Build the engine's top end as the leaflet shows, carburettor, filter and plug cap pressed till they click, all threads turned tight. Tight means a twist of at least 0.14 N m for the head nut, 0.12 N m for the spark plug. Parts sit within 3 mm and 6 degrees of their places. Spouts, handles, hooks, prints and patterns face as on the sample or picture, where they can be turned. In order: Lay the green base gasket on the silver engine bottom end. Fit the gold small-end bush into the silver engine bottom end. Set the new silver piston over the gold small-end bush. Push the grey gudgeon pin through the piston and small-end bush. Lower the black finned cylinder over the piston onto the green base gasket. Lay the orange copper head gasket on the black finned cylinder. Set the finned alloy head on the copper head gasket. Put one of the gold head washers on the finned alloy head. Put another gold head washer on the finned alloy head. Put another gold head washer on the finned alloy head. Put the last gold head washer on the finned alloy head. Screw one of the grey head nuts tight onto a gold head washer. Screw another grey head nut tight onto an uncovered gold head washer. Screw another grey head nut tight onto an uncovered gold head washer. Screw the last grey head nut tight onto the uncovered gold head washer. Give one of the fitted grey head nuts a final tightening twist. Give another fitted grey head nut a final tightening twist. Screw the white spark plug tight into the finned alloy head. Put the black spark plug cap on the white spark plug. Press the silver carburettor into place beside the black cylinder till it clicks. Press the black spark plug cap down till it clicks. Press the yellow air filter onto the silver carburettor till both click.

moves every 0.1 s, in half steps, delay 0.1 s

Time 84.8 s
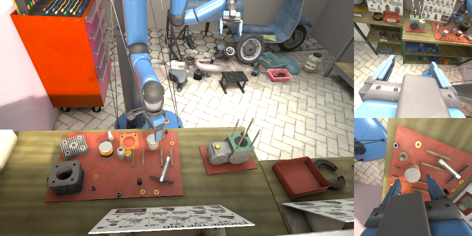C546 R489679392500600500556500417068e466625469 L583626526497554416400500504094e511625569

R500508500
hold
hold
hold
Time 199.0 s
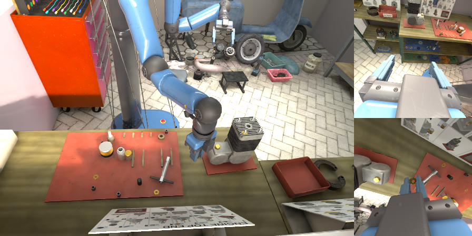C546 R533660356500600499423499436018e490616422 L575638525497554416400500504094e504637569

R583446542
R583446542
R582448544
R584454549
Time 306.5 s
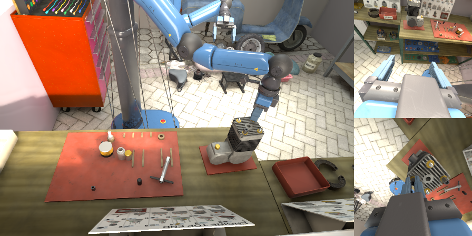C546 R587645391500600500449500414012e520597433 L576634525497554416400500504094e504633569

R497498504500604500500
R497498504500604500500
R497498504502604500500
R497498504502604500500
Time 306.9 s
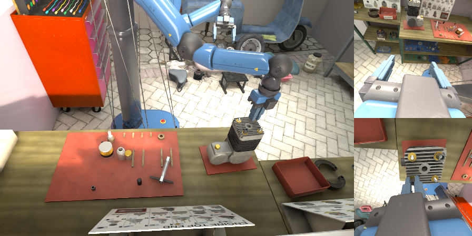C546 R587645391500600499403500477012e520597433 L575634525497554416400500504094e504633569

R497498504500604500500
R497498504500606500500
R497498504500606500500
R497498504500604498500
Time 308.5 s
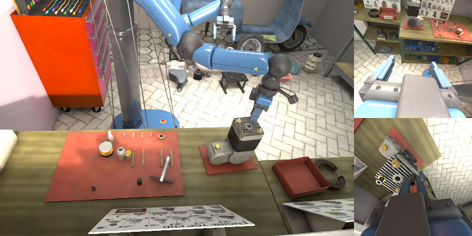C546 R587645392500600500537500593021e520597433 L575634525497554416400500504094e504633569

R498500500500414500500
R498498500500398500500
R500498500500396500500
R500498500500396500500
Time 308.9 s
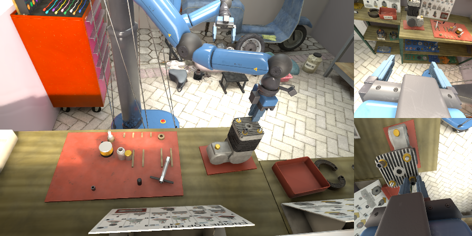C546 R587645392500600500475500597021e520597433 L575634525497554416400500504094e504633569

R500500500500396500500
R500500500500396500500
R500500500500396500500
R500500500500396500500
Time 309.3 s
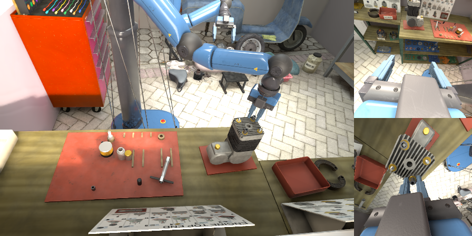C546 R587645392500600500413500549021e520597433 L575634525497554416400500504094e504633569

R498500500500396500500
R498498500500396500500
R500498500500394500500
R500500500500394500500
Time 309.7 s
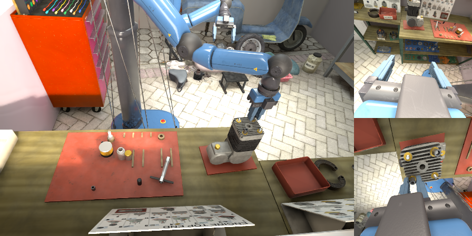C546 R587645392500600500404500471021e520597433 L575634525497554416400500504094e504633569

R500500500500396500500
R500500500500396500500
R500498500498396500500
R500498500498396500500
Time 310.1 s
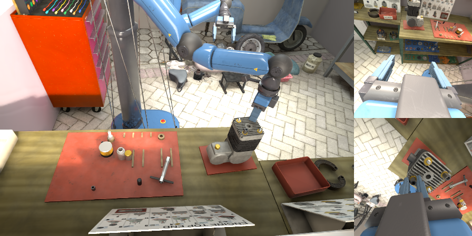C546 R587645392500600500455500411021e520597433 L575634525497554416400500504094e504633569

R500500502500396500500
R500500502500396500500
R498500500500396500500
R498500500500396500500
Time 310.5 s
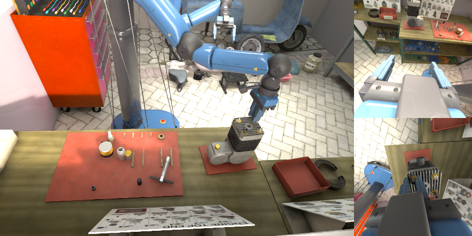C546 R587645392500600500533500405021e520597433 L575634525497554416400500504094e504633569

R500498500498396500500
R500498500498394500500
R500500500500394502500
R500500500500396500500
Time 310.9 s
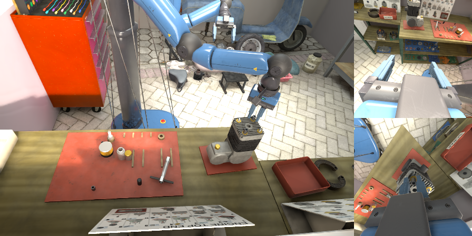C546 R587645392500600500591500459021e519597433 L575634525497554416400500504094e504633569

R500498500500404500500
R498500500500440500500
hold
hold
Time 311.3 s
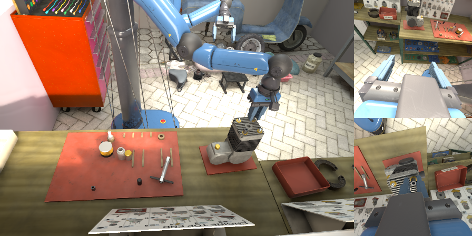C546 R587645392500600500599500514021e520597433 L575634525497554416400500504094e504633569

R500498500500500500479
hold
hold
hold
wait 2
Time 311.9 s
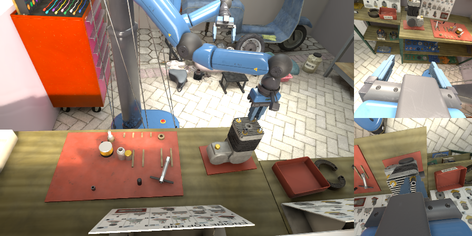C546 R587645392500600500599500514012e520597433 L575634525497554416400500504094e504633569

hold
hold
R498500500500546500500
R498500500500590500500
R498500500500604500500
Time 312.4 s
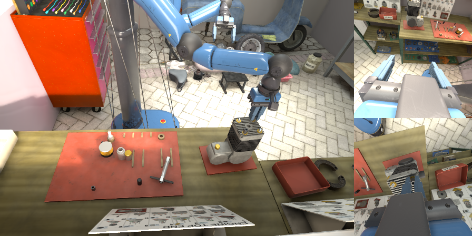C546 R587645392500600500600500500012e520597433 L575634525497554416400500504094e504633569

R498500500500606500500
R498500500500606500500
R498500502500606500500
R498500502500606500500
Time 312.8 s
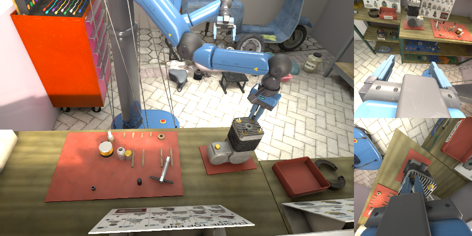C546 R587645392500600500569500427012e520597433 L575634525497554416400500504094e504633569

R498500502500606500500
R498500502500606500500
R496500501500606500500
R496500501500606500500
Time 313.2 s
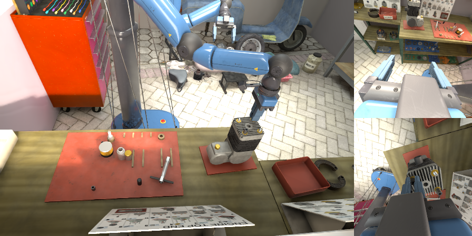C546 R587645392500600500494500400012e520597433 L575634525497554416400500504094e504633569

R496500501500606500500
R498498502500606500500
R498498502500606500500
R497498504500606498500
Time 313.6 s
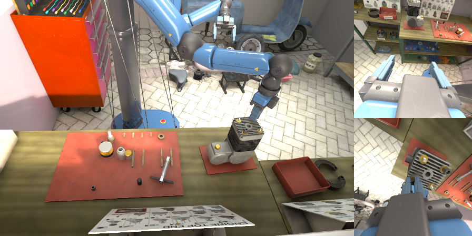C546 R587645391500600499423499436012e520597433 L576634525497554416400500504094e504633569

R497498504500606498500
R497498504502604500500
R497498504502604500500
R497498504502606500500
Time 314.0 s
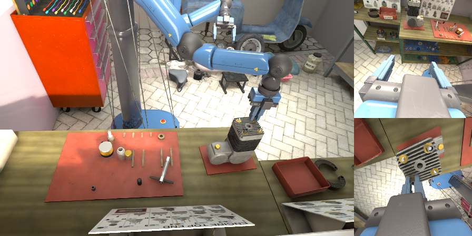C546 R587645391500600500401500512012e520597433 L575634525497554416400500504094e504633569

R497498504500606500500
R498498502500606500500
R500498502500606498500
R500498502500606498500
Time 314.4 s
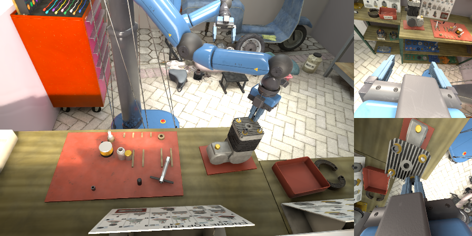C546 R587645391499600500441500581012e520597433 L575634525497554416400500504094e504633569

R500498502500600500500
R500498502500562500500
R500498502500522500500
hold
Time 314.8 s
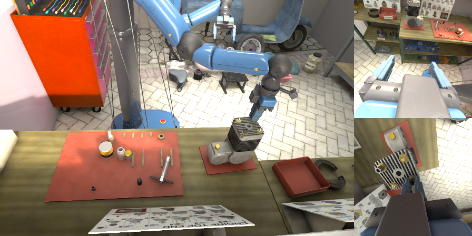C546 R587645392500600500502500600012e520597433 L575634525497554416400500504094e504633569

hold
R500498502500502500510
R500498502500502500509
hold
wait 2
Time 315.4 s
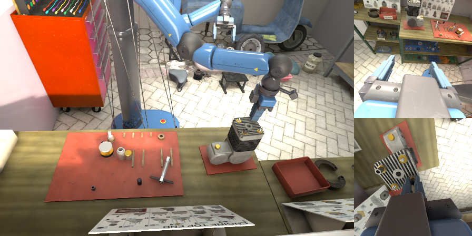C546 R587645392500600500504500600017e520597433 L575634525497554416400500504094e504633569

hold
hold
hold
R494482497500498500500
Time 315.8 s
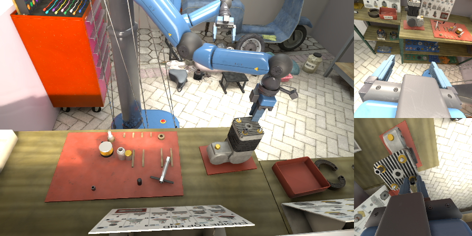C546 R587645392500600500505500600021e520597433 L575634525497554416400500504094e504633569

R487468490500494500500
R462472470500480500500
R436482450500464500500
R420490440500454500500
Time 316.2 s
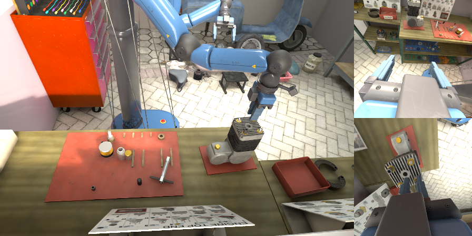C546 R581640387500600500493500600021e518598432 L576634525497554416400500504094e504633569

R412498435500450500504
R412512439500450500500
R413522443500450502500
R413528447500450502500
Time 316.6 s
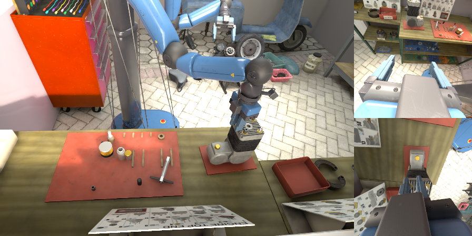C546 R562641373500600500457500590021e508604426 L575633525497554416400500504094e504633569

R412530451500450500500
R410534453500450500500
R408534454500450502500
R407534456500448502500
